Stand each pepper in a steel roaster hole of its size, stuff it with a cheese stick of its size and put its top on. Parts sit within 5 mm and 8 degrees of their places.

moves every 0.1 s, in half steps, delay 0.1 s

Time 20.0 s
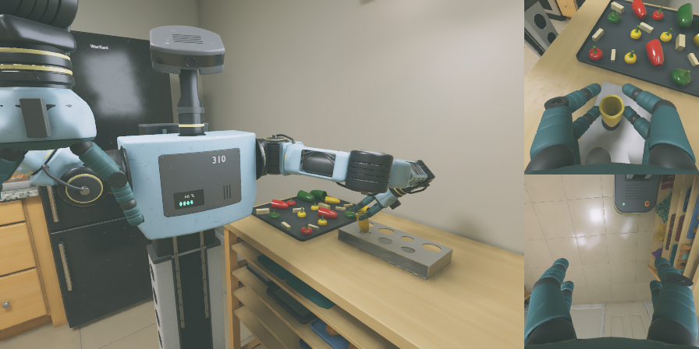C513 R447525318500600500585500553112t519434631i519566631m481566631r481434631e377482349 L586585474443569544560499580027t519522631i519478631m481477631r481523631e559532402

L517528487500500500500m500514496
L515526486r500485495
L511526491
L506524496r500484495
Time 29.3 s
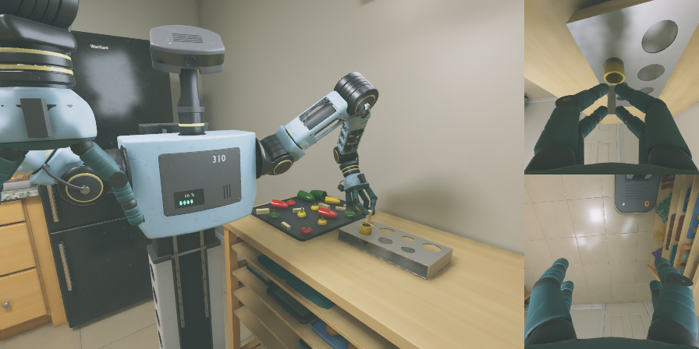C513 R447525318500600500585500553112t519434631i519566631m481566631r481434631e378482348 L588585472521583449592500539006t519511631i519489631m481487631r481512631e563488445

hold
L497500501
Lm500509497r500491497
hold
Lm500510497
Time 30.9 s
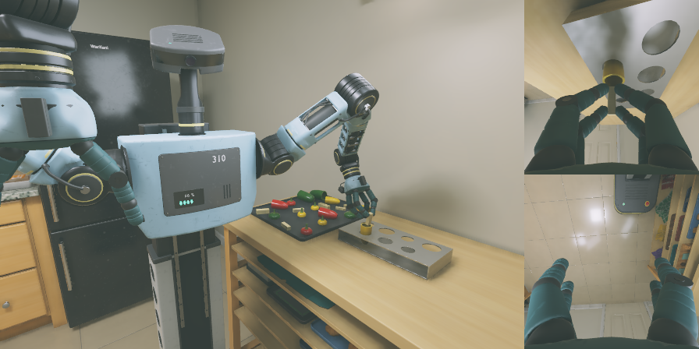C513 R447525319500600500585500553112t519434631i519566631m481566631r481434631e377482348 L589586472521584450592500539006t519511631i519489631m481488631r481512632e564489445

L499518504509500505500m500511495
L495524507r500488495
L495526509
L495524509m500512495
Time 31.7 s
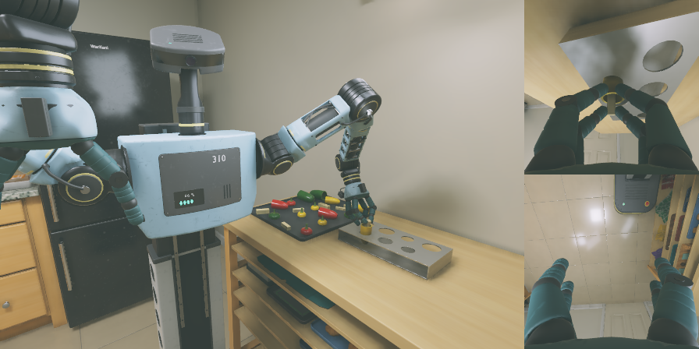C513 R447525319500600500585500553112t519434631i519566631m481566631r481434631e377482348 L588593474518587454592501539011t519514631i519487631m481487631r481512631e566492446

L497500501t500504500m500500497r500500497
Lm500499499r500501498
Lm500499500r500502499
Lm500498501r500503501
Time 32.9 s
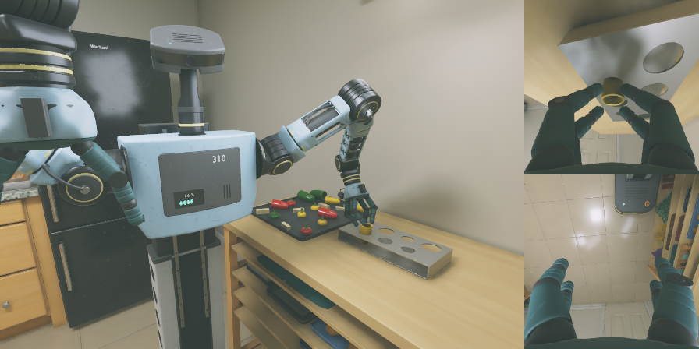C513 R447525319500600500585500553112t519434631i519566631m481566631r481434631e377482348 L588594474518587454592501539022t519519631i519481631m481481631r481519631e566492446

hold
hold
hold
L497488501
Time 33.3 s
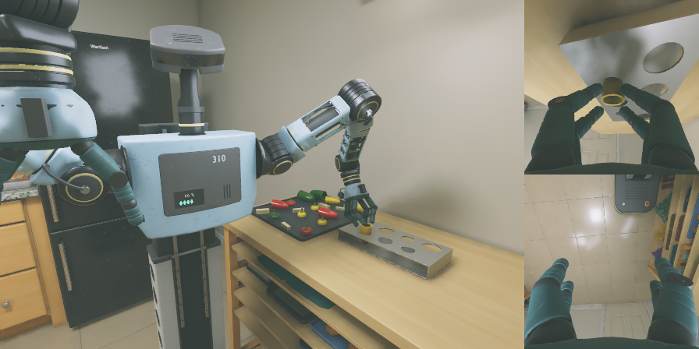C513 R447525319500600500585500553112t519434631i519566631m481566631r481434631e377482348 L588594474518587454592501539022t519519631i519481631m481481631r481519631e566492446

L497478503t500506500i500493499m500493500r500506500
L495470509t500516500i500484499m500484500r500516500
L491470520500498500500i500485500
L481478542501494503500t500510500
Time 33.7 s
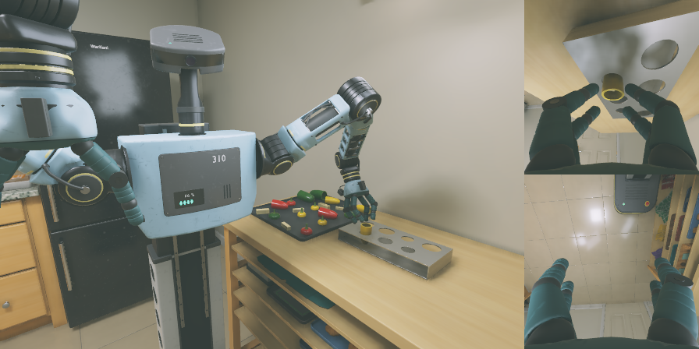C513 R447525318500600500585500553112t519434631i519566631m481566631r481434631e377482348 L588590475518587454592501539040t519529631i519472631m481472631r481528631e565491445

L470488568505488504500r500505500
L458498591508478507500
L448506607509468510500
L443512616511462510500
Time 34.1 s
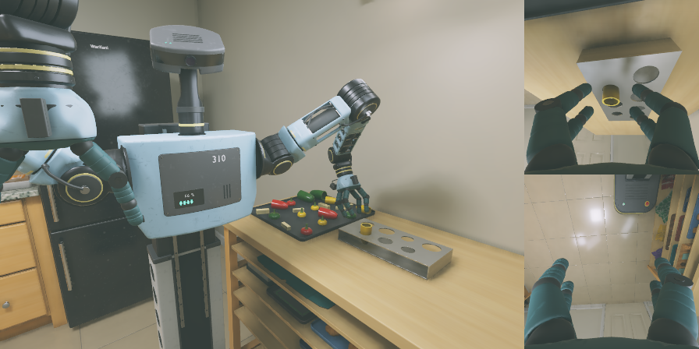C513 R447525319500600500585500553112t519434631i519566631m481566631r481434631e377482348 L583588486520589458588502547053t519535631i519466631m481465631r481535631e566492448

L442516619513458511500
L441516621514458509500
L441518621514456509500
L441518621513458506500
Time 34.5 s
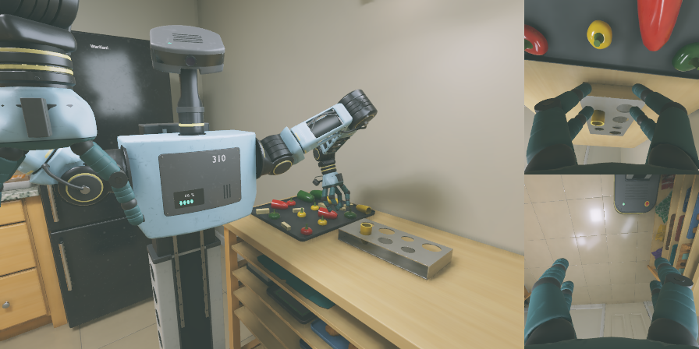C513 R447525319500600500585500553112t519434631i519566631m481566631r481434631e377482348 L573591507523592470574503567053t519535631i519465631m481465631r481535631e569498458

L442518618513458506500
L448516607509466503500
L455516592508474503500
L467512571
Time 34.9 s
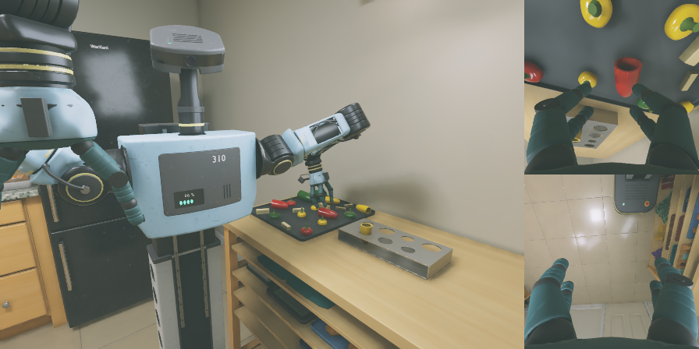C513 R447525319500600500585500553112t519434631i519566631m481566631r481434631e378482348 L564594526526595480557502582053t519535631i519465631m481465631r481535631e570507470

L477508549504492499500
L486504527
hold
hold
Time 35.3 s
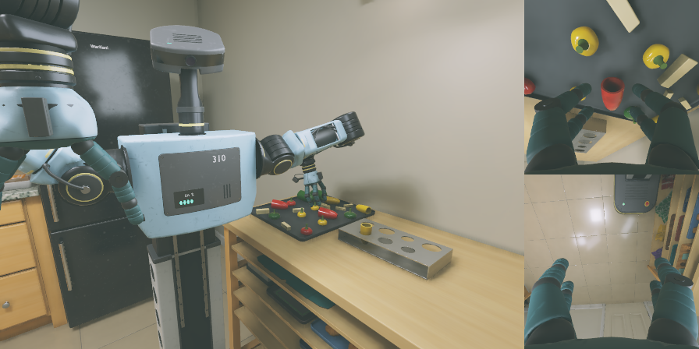C513 R447525319500600500585500553112t519434631i519566631m481566631r481434631e377482348 L561596535526595483553500585053t519535631i519465631m481465631r481535631e569514477

hold
L499506504
L497518508500502500500
L497536509500504500500
L497548508
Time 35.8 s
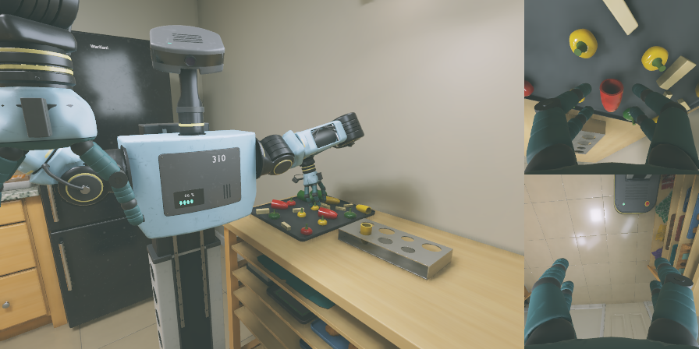C513 R447525319500600500585500553112t519434631i519566631m481566631r481434631e378482348 L561597535526595484553500585053t519535631i519465631m481465631r481535631e569514478

L498552506500504500500
L499546502
L498534499
L496524499
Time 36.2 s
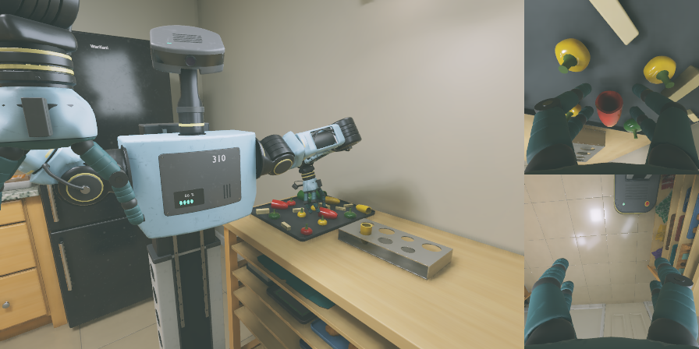C513 R447525319500600500585500553112t519434631i519566631m481566631r481434631e378482348 L561605536526595483555500583053t519535631i519465631m481465631r481535631e568519481

L498514499
hold
hold
Lt500495500i500505500m500505500r500495500
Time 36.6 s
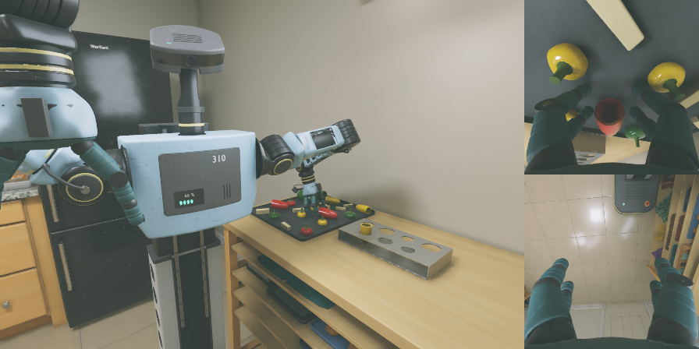C513 R447525319500600500585500553112t519434631i519566631m481566631r481434631e377482348 L560608536526595483555500583053t519535631i519465631m481465631r481535631e568520482

hold
Lt500495500i500505500r500495500
Lt500495500i500505500m500505500r500495500
Lt500495500i500505500m500505500r500495500
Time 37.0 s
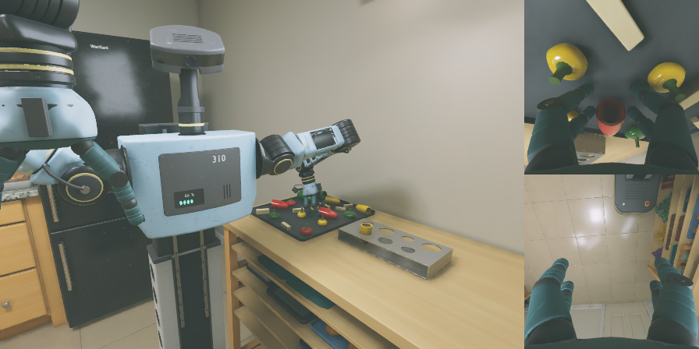C513 R447525319500600500585500553112t519434631i519566631m481566631r481434631e378482348 L560608536526595483555500583045t519531631i519469631m481469631r481531631e568520482

Lr500495500
Lt500498499i500504499r500496499
Lt500497499i500507498m500508498r500492498
Lt500497499
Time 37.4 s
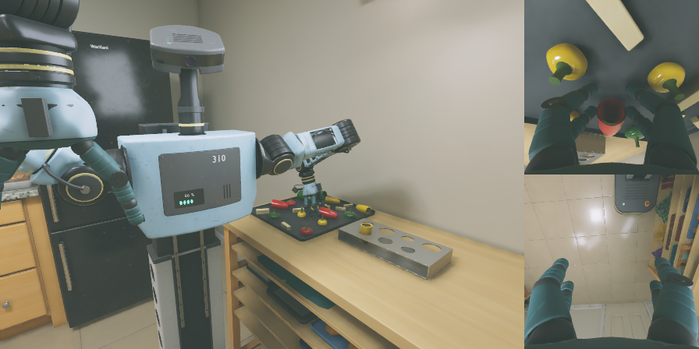C513 R447525319500600500585500553112t519434631i519566631m481566631r481434631e378482348 L560608536526595483555500583035t519526631i519474631m481471631r481529631e568520482

Lt500495499i500507498m500510498r500490498
hold
Lt500498500
Lt500504501i500494502m500503500r500497500
Lm500504500
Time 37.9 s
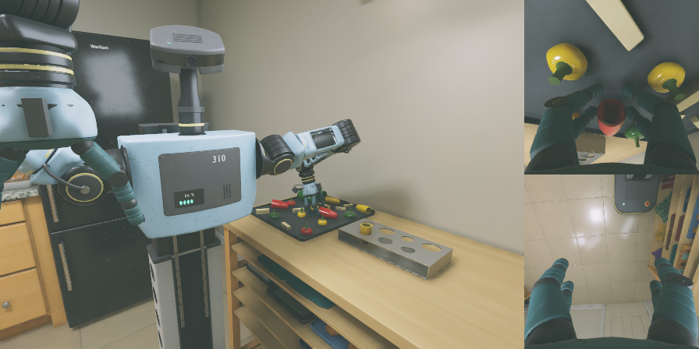C513 R447525319500600500585500553112t519434631i519566631m481566631r481434631e378482348 L560608536526595483555500583023t519521630i519482629m481472631r481528631e568520482

L498496499r500496500
L498486499m500506500r500495500
L498474499502500501500r500494500
L505456491505500504500m500507500
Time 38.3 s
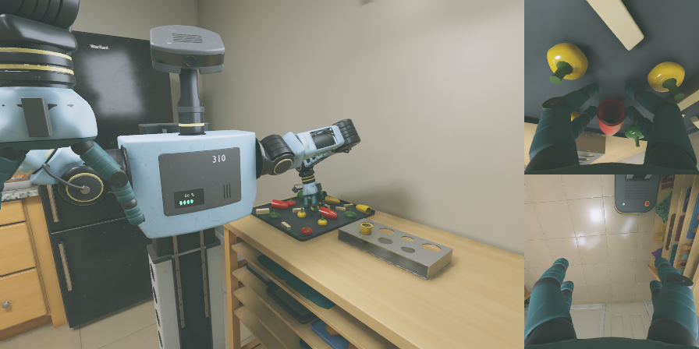C513 R447525319500600500585500553112t519434631i519566631m481566631r481434631e378482348 L560608536526595483555500583033t519525631i519476631m481471631r481528631e568519482

L514444479510502508500r500493499
L531436460521506518500m500508499r500492499
L544434441536508531500m500508498
L554438430547512542500m500509498r500491498e515430328
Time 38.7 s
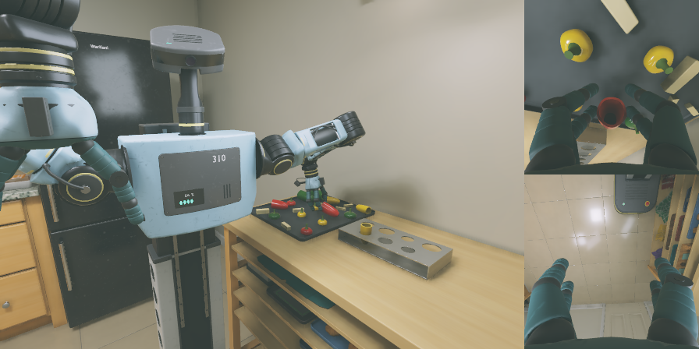C513 R447525319500600500585500553112t519434631i519566631m481566631r481434631e378482348 L563600534521597488556498583034t519525631i519475631m481472632r481528632e570511475

L558442423551514547500
L561448422552516552500m500509497r500490498
L564454420551516554500m500510497
L565458421551514554500
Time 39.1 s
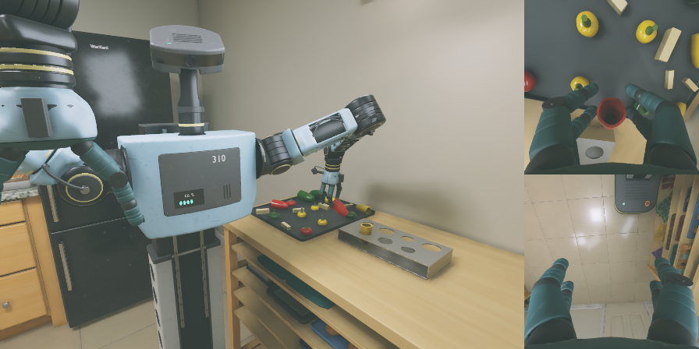C513 R447525318500600500585500553112t519434631i519566631m481566631r481434631e378482348 L572589522496599516563490577034t519525631i519475631m481472632r481528632e572503444

L564462420551514554500m500511497r500489497
L564464420551512556500
L562468420548510557500m500511497r500488497
L564470420546508556500m500512497
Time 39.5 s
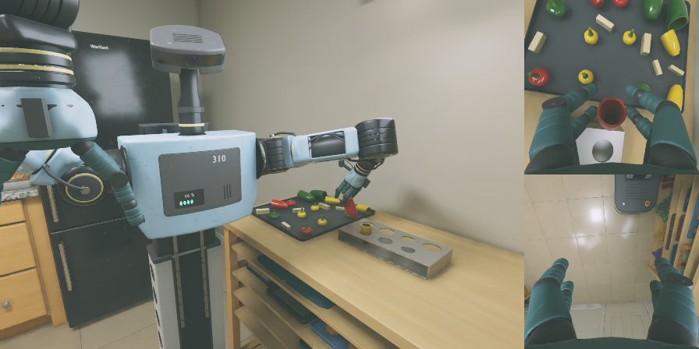C513 R447525318500600500585500553112t519434631i519566631m481566631r481434631e377482349 L583582509469583546573490567034t519525631i519475631m481473631r481528632e568518416

L562476424541506552500r500488497
L556484430534504543500r500487497
L548494440523502531500m500513497
L531504458513502517500
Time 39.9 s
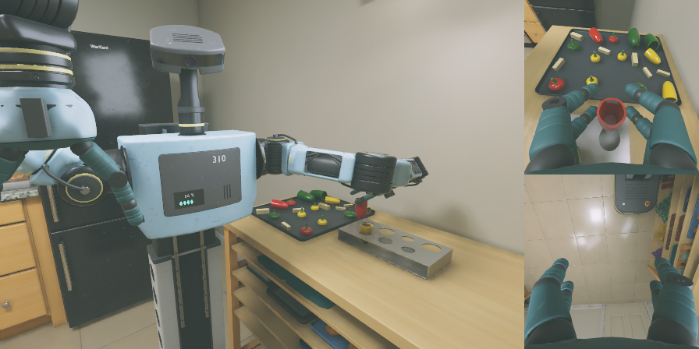C513 R447525318500600500585500553112t519434631i519566631m481566631r481434631e377482349 L593577496449555566578497562034t519525631i519475631m481473631r481527631e565535409

L519514477m500514497r500486496
hold
hold
Lm500515496r500485496
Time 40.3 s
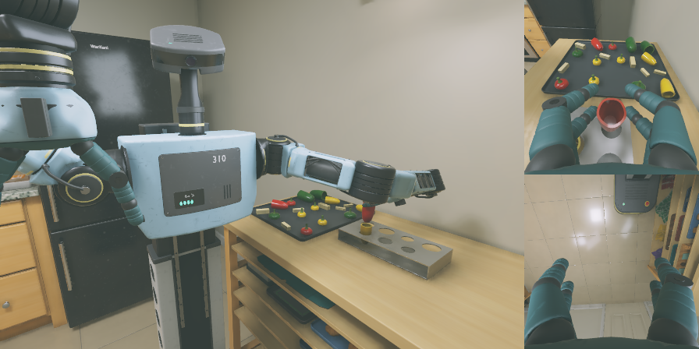C513 R447525318500600500585500553112t519434631i519566631m481566631r481434631e377482349 L598579490446546570579499561034t519525631i519475631m481473631r481527631e565540410

hold
Lm500516496
L497500501r500485496
L497504501499500497500m500517496
L497508503496500494500r500484496
L496512505494500492500
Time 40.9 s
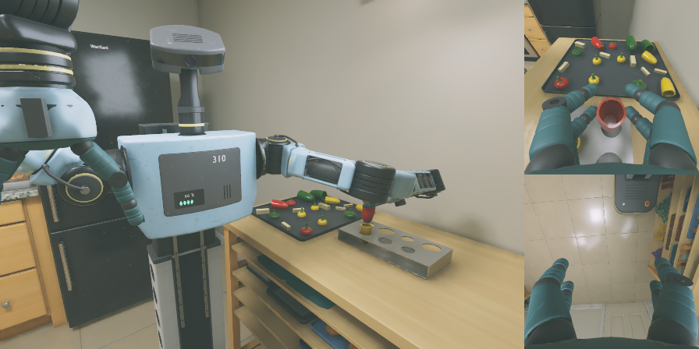C513 R447525318500600500585500553112t519434631i519566631m481566631r481434631e377482349 L598579490446547570579499561034t519525631i519475631m481473631r481527631e565540410

L497518508493500489500m500517496
L496524505m500518495
L497530503r500483495
L497532501
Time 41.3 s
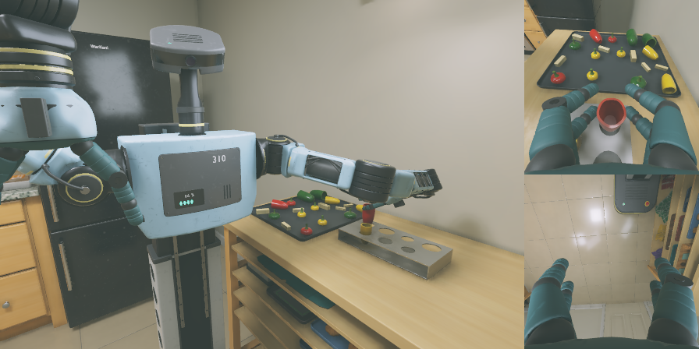C513 R447525319500600500585500553112t519434631i519566631m481566631r481434631e377482349 L598582491448552568579497562034t519525631i519475631m481473631r481527631e565539410

L497534501498500499500m500519495
L497530501
L497528501r500482495
L497522501m500519495
